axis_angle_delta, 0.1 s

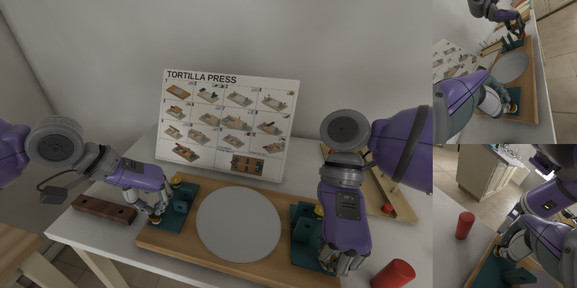R 395 -138 73, 0 0 -100, -100 -6 0, 2, tips 16 41 122, 23 58 124, 6 58 124, -10 40 65. L 396 225 75, 0 1 -100, -52 85 1, 0, tips 16 -42 122, 23 -57 124, 6 -57 123, -10 -40 65. Base. Camera 178 23 445, 78 20 -59, 25 -97 0

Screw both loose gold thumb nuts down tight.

right position: 0.0 -0.1 -0.6; rotation: 0.00 0.00 -1.00 19.9; gripper: 1.1; thumb: -0.1 -0.7 0.2; index: 0.0 0.2 0.2; middle: 0.0 0.2 0.1; ring: 0.0 0.0 0.1
left position: 0.1 -0.1 -0.4; rotation: -0.10 -0.09 -0.99 1.9; gripper: 1.1; thumb: -0.1 0.8 0.3; index: 0.1 -0.3 0.2; middle: 0.0 -0.3 0.2; ring: 0.0 0.0 0.1
base: 0.0 0.0 0.0
